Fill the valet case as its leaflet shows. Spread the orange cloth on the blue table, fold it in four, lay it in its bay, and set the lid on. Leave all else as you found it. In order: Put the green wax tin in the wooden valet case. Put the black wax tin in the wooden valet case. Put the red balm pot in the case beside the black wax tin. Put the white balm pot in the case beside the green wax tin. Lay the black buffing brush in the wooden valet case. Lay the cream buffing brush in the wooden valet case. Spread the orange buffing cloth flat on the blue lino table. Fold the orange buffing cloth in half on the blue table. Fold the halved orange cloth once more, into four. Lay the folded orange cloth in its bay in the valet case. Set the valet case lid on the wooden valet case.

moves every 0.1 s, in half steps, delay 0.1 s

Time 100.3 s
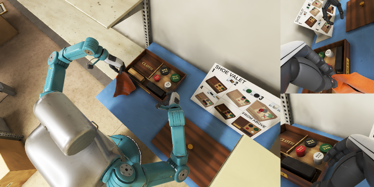C565 R513699331456583535562500578046t515516625i521578625m504578626e522707240 L448679370500600500400500510000t514464626i521449626m504450627e359662383

L507456485500462500500
L507458485500462500500
L507458485500462500500
L509458488500462502500
L509458488500462500500e528452494
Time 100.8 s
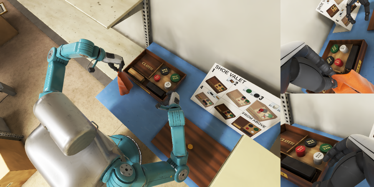C565 R513699331456583535562500578046t515516625i521578625m504578626e522707240 L450668366501600500403501475000t514464626i521449626m504450627e365653383

L509458486500462500500
L507456485500462500500
L507456485500462500500
L507456487500462500500
L507458487500462500500e532442476
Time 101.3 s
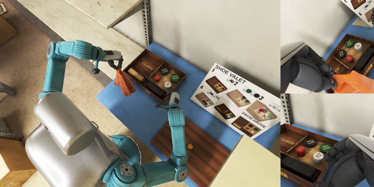C565 R513699331456583535562500578046t515516625i521578625m504578626e522707240 L452656362500600500419500441000t513464626i521449626m504450627e375638379

L509458486500464500500e522434472
L507460487502466500500e519432467
L505462487500468500500e513436466
L504474491500476500500e510452472
L505482495500484500500e508470481
